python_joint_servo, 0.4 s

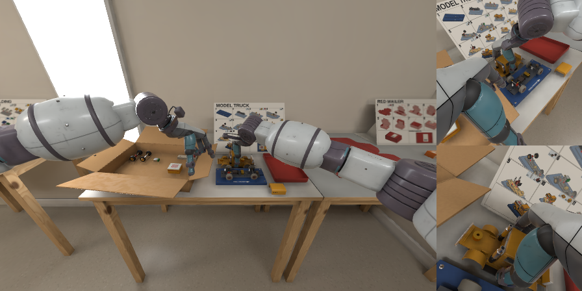R joints 115 33 -80 83 54 -67 55, 941 -92 25, 0 7 -100, 100 1 0, 58, tips 22 17 153, 29 93 155, 6 98 155. L joints 124 48 -81 107 91 -61 40, 739 57 150, -26 -29 -92, -88 46 10, 85, tips 22 14 152, 21 -129 153, 9 -55 93. Torso joints 291. Base. Head 0 28. Camera 266 0 469, 88 0 -47, 0 -100 0
right.servo_j([2.005, 0.574, -1.392, 1.456, 0.936, -1.168, 0.965])
right.gripper.move(0.058)
right.move_thumb(0.022, 0.017, 0.153)
right.move_index(0.029, 0.093, 0.155)
right.move_middle(0.006, 0.098, 0.155)
left.servo_j([2.170, 0.845, -1.413, 1.862, 1.583, -1.060, 0.692])
left.gripper.move(0.085)
left.move_thumb(0.022, 0.014, 0.152)
left.move_index(0.021, -0.129, 0.153)
left.move_middle(0.009, -0.055, 0.093)
torso.move(0.291)
base.move(0.000, 0.000, 0.000)
head.move(-0.001, 0.488)

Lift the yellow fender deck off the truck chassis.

right.servo_j([2.000, 0.575, -1.393, 1.457, 0.930, -1.164, 0.968])
right.gripper.move(0.043)
right.move_thumb(0.021, 0.039, 0.150)
right.move_index(0.029, 0.080, 0.152)
right.move_middle(0.006, 0.089, 0.152)
left.move_thumb(0.022, 0.014, 0.151)
